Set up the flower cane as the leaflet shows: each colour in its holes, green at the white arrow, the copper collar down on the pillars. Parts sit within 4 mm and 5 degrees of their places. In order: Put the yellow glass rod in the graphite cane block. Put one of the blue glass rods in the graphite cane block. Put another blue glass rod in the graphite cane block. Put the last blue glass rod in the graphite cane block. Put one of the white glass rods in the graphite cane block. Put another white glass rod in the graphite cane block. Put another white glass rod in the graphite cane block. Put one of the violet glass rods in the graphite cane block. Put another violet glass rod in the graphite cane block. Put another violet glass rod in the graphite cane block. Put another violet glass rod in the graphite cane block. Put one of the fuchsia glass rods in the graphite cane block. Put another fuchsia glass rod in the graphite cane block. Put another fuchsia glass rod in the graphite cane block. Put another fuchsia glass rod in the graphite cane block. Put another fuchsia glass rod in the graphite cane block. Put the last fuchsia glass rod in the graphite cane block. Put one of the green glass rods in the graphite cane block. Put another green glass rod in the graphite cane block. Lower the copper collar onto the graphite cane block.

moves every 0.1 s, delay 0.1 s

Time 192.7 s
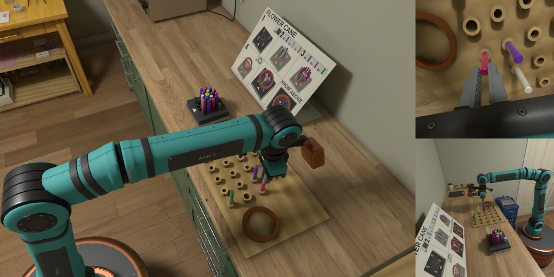C550 R545688371500600500476500597011

R499494500
R499487500
R499473500
R500458500
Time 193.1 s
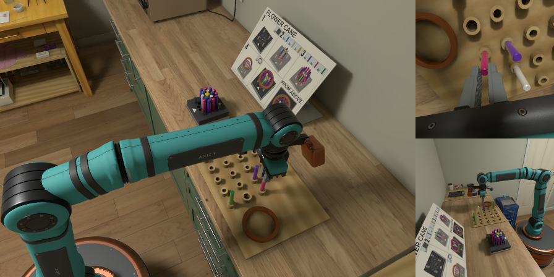C550 R545685371500600500476500597011

R497446504
R493441511
R485448525
R477463540
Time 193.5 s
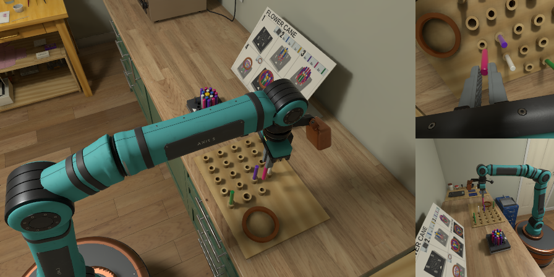C550 R544667374500600500476500597011

R470480553
R467492558
R466498559
R466501559
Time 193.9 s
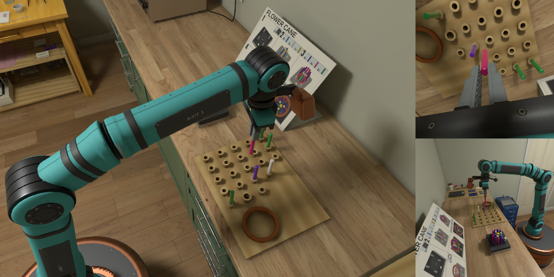C550 R534660392500600499475501597011

R466501560
R467501560
R467501560
R467502559
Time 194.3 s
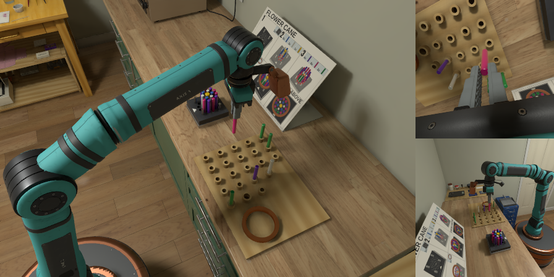C550 R522660414500600499476501597011

R467501559
R467501559
R466501559
R466502560
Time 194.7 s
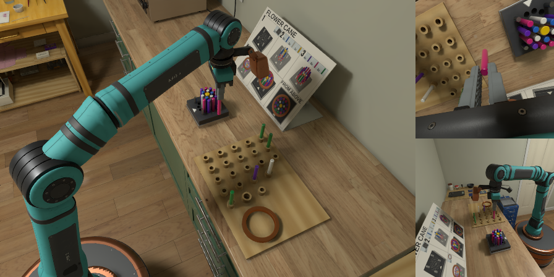C550 R510661435500600499475501597011

R467501559
R468501557
R472500549
R478500538
